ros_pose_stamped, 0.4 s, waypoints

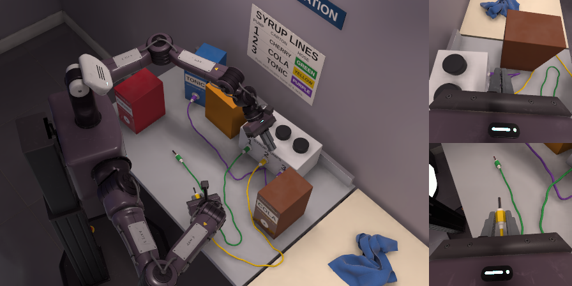R 343 -177 83, 3 73 -68, 100 -5 -1, 19. L 635 -148 214, 26 -66 -70, -93 -37 0, 2. Base. Camera 20 -1035 1704, 24 53 -81, 93 -38 2
right_pose: {position: {x: 0.3435, y: -0.1767, z: 0.0827}, orientation: {x: -0.664, y: -0.632, z: -0.287, w: 0.278}}
right_gripper: {position: 0.0194}
left_pose: {position: {x: 0.6355, y: -0.1480, z: 0.2144}, orientation: {x: 0.762, y: -0.518, z: 0.321, w: 0.218}}
left_gripper: {position: 0.0023}
base: {forward: 0.0000, left: 0.0000, turn_left: 0.000}

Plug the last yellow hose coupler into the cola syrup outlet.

right_pose: {position: {x: 0.3811, y: -0.2265, z: 0.0928}, orientation: {x: -0.749, y: -0.527, z: -0.327, w: 0.231}}
right_gripper: {position: 0.0004}
left_pose: {position: {x: 0.5991, y: -0.2372, z: 0.2348}, orientation: {x: 0.732, y: -0.511, z: 0.370, w: 0.258}}
left_gripper: {position: 0.0004}
base: {forward: 0.0001, left: 0.0001, turn_left: 0.000}
